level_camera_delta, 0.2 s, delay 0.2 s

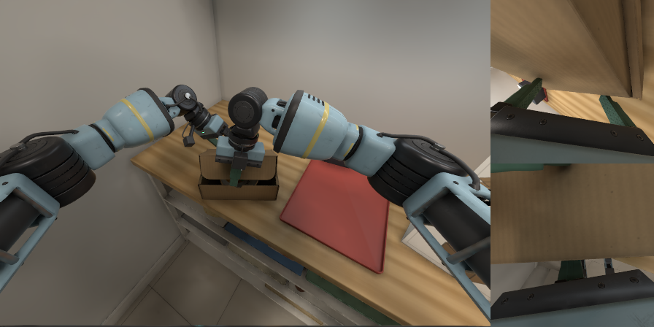R -31 380 314, -19 97 -13, 98 19 0, 0. L -48 389 469, 63 78 0, -63 51 58, 110. Base. Head 0 45. Camera 493, 0 71 71, 100 0 0

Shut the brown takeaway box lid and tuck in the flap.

R501505512516504500501 L500520499500500501499
